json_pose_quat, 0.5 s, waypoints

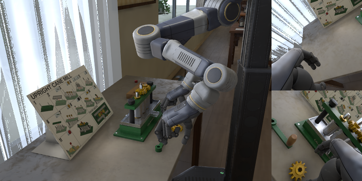R 242 139 77, 0 0 -100, 100 9 0, 70, tips 15 4 125, 24 89 126, 7 89 125, -10 40 66, -21 39 60. L 239 538 192, 0 0 -100, -100 1 0, 41, tips 15 -19 125, 24 -75 126, 6 -75 125, -10 -40 66, -21 -39 59. Base. Camera 241 1200 622, 15 -91 -37, -99 -15 -3
{"right": {"position": [0.242, 0.139, 0.077], "rotation": [0.002, 0.676, 0.737, 0.000], "gripper": 0.070, "thumb": [0.015, 0.004, 0.125], "index": [0.024, 0.089, 0.126], "middle": [0.007, 0.089, 0.125], "ring": [-0.010, 0.040, 0.066], "little": [-0.021, 0.039, 0.060]}, "left": {"position": [0.239, 0.538, 0.192], "rotation": [0.001, 0.705, -0.709, 0.002], "gripper": 0.041, "thumb": [0.015, -0.019, 0.125], "index": [0.024, -0.075, 0.126], "middle": [0.006, -0.075, 0.125], "ring": [-0.010, -0.040, 0.066], "little": [-0.021, -0.039, 0.059]}, "base": [0.000, 0.000, 0.000]}

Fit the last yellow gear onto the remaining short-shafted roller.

{"right": {"position": [0.228, 0.143, 0.050], "rotation": [0.001, 0.681, 0.732, 0.001], "thumb": [0.015, 0.004, 0.124], "index": [0.023, 0.090, 0.125], "middle": [0.007, 0.090, 0.125], "ring": [-0.010, 0.041, 0.066], "little": [-0.022, 0.039, 0.060]}, "left": {"position": [0.239, 0.537, 0.192], "index": [0.024, -0.076, 0.126], "ring": [-0.010, -0.040, 0.067]}}
